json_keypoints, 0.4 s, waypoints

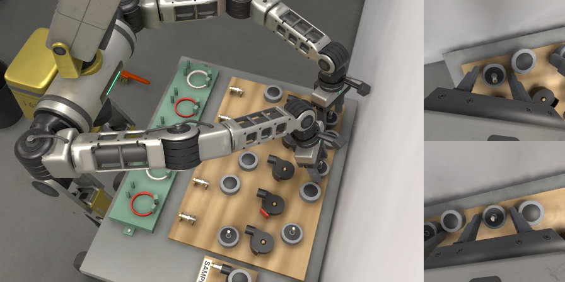R 626 62 35, 41 0 -91, 0 -100 0, 65. L 621 225 34, 19 -9 -98, -42 -91 0, 65. Base. Camera 567 -625 1174, -17 50 -85, 95 32 0
{"right": {"points": [577.6, 61.6, 144.9, 626.3, 103.9, 35.2, 626.3, 19.2, 35.3]}, "left": {"points": [598.1, 235.5, 151.5, 603.1, 186.1, 34.3, 638.4, 263.1, 34.0]}, "base": [0.0, 0.0, 0.000]}

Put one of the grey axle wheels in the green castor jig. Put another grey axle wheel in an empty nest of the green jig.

{"right": {"points": [577.7, 61.6, 145.3, 626.4, 90.3, 35.6, 626.4, 32.8, 35.6]}, "left": {"points": [598.0, 235.6, 151.6, 609.1, 200.0, 34.4, 632.1, 249.0, 34.2]}, "base": [-0.1, 0.0, 0.000]}
